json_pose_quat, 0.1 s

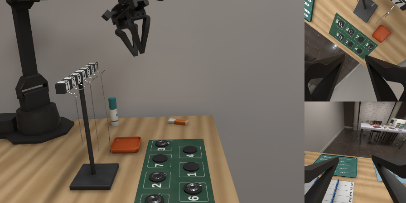R 251 -474 1112, 93 -2 -36, 4 -99 14, 66. L 429 255 1075, 22 -16 -96, -46 86 -24, 40. Camera 489 -405 1157, -5 95 -30, 100 4 -7
{"right": {"position": [0.251, -0.474, 1.112], "rotation": [0.047, 0.823, 0.055, 0.563], "gripper": 0.066}, "left": {"position": [0.429, 0.255, 1.075], "rotation": [0.085, -0.247, 0.960, -0.105], "gripper": 0.040}}

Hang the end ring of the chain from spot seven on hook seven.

{"right": {"rotation": [0.046, 0.824, 0.055, 0.563]}, "left": {"position": [0.434, 0.255, 1.077], "rotation": [0.099, -0.246, 0.958, -0.112], "gripper": 0.039}}
